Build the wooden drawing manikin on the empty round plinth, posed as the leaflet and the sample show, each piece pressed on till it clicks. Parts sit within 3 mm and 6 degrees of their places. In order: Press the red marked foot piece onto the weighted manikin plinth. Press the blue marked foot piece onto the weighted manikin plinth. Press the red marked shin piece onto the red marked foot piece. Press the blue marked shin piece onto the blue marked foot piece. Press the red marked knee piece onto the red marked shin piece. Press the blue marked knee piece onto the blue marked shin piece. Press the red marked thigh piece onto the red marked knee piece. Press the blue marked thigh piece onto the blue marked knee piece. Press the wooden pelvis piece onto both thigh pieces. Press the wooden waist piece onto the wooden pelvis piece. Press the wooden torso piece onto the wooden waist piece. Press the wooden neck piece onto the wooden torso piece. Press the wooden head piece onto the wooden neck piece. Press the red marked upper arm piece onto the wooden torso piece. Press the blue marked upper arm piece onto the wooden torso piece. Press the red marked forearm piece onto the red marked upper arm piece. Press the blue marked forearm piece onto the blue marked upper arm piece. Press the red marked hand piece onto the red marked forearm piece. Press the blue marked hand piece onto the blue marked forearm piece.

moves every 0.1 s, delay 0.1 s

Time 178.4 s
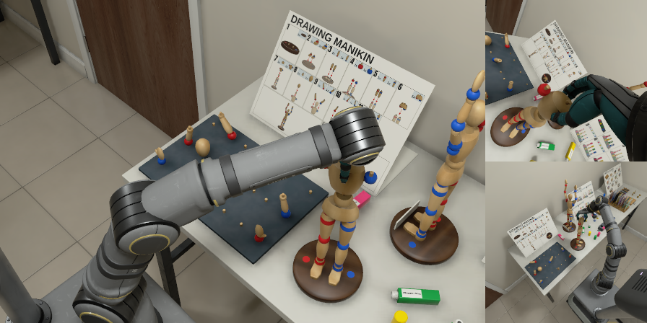C549 R541682405500600500539500592034t514516605i521562605m506562605e460656364

Rt501528491m499488496e495477500
R500499501e496480500
Re497484500
R500498500
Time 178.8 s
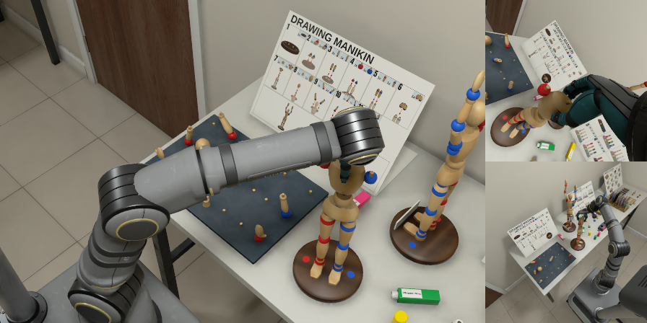C549 R541682405500600500539500592033t514516605i521563605m505562605e459649364

Re499494500
R501499500
hold
hold
